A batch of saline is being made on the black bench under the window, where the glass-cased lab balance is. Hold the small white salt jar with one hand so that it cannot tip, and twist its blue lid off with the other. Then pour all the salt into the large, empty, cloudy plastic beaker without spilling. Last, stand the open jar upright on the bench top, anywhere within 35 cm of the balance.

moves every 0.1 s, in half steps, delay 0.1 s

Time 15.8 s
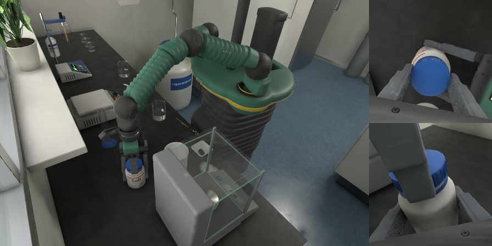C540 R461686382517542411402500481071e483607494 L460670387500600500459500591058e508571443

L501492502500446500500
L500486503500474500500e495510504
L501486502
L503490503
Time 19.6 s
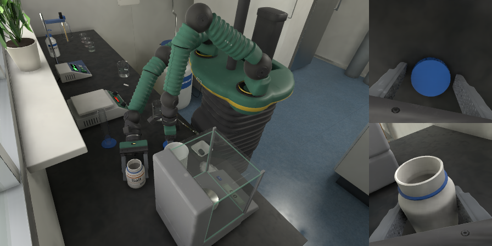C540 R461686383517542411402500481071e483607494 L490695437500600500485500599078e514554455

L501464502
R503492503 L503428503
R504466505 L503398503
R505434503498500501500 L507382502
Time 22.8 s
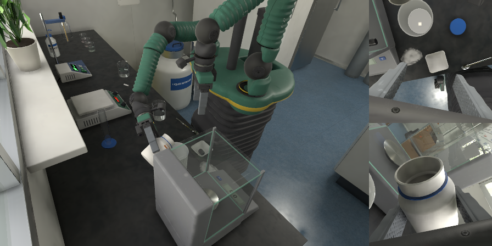C540 R484648380538522410482407469071e482582496 L518623421500600500485500599078e581521455

hold
hold
hold
hold
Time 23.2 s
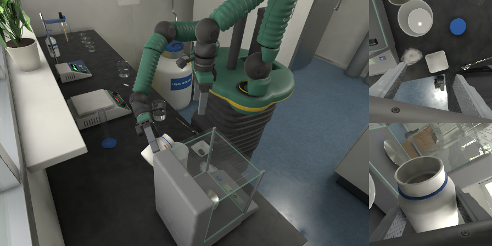C540 R484648380538522410482407469071e482582496 L518623421500600500485500599078e581521455

hold
hold
hold
R504496505492498509500
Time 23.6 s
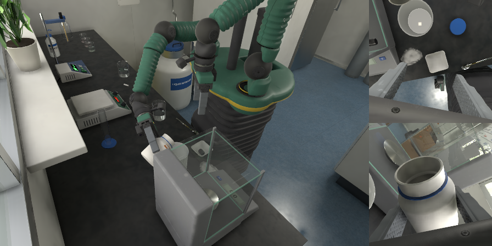C540 R484648380538522410482407469071e482582496 L518623421500600500485500599078e581521455

R508496506483496520500
R510496510475496529500
R515494511468496534500
R518494516465494539500
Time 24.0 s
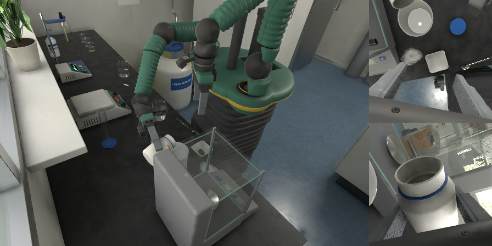C540 R487648382537513408504401488071e480584498 L518623421500600500485500599078e581521455

R522494518463492543500
R520494517462492545500
R520498515463492541500
R519496513468494537500e501526494
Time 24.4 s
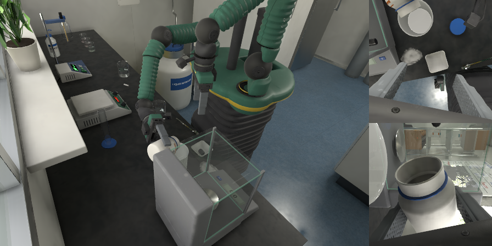C540 R490648384540502408531406512071e478589499 L518623421500600500485500599078e581521455

R516494513471496531500e505518493
R515490511476496528500e500516497
R513490513481496524500e499512498
R513488513482496522500
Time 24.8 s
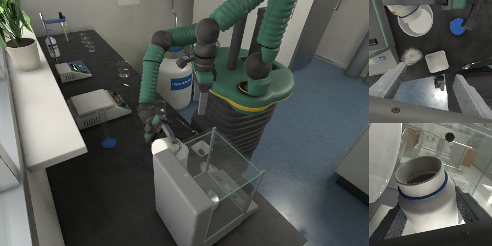C540 R493647387544494410550419530071e479592498 L518623421500600500485500599078e581521455

R514488514481496521500
R513488513479496522500
R513488513479496522500
R516490513481496521500
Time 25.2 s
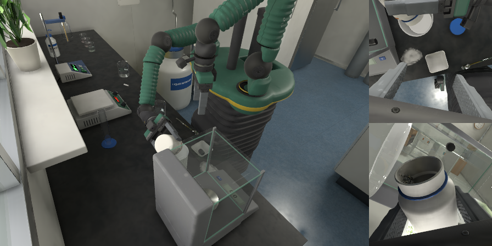C540 R496645388547489412560431541071e478594498 L518623421500600500485500599078e580521455

R514490514481498521500
R513490513479498522500
R513492513481496524500
R513494513482496522500
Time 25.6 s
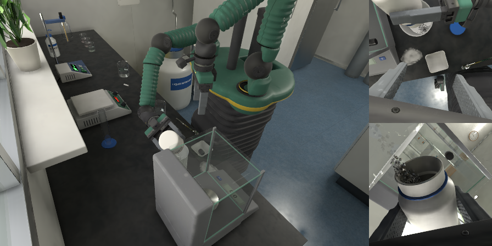C540 R498644390551485415569448551071e478595498 L518623421500600500485500599078e580521455

R514494514481496521500
R516494513481496521500
R513494513481496521500
R513496513481496524500
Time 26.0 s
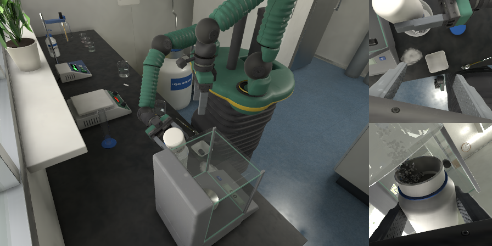C540 R501644392556482419574467558071e479597497 L518623421500600500485500599078e580521455

R514496514481496524500
R514496514481496521500
R513498513481498521500
R513498513481498521500e506506492
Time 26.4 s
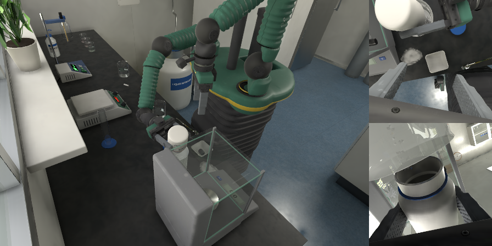C540 R504644395561481423577490564071e479599497 L518623421500600500485500599078e580521455

R513496513483496520500
hold
R505496506497500505500
hold
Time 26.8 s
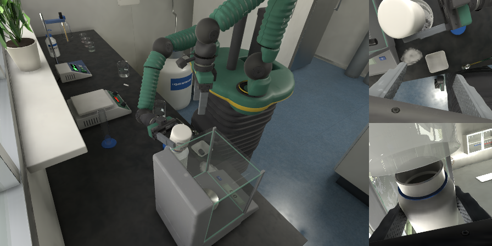C540 R505644396564481425576500565071e480599496 L518623421500600500485500599078e581521455

hold
hold
R494492502508502488500
R486488501518504478500
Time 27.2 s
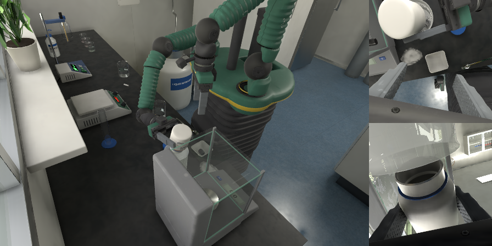C540 R505644396563481424577497564071e479598497 L518623421500600500485500599078e581521455

R477486504524508470500
R471486503530510465500
R467488504535512455500
R461490503540512448500
